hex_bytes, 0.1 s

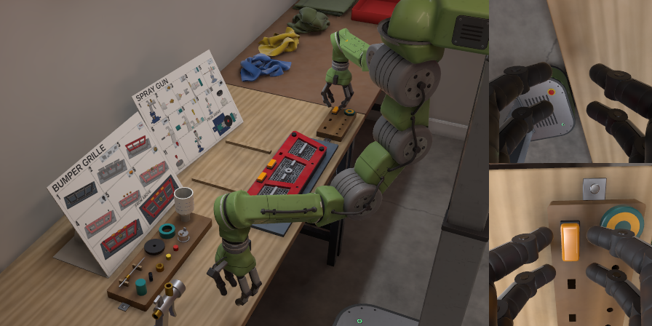R 346 1147 2003, 0 100 0, 91 0 -42, 26, tips 18 -21 146, 18 21 146, -18 21 147, -18 -22 146. L -24 1092 1003, 0 100 0, -76 0 65, 29, tips 18 23 146, 18 -23 146, -18 -23 146, -18 23 146. Base. Camera 1209, 0 58 81, 100 0 0

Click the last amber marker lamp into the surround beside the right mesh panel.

7FE7FE853800800800CA9800800800800800800800800800800800800800800800800800800C3F800800800800800800800800800800800800800800800
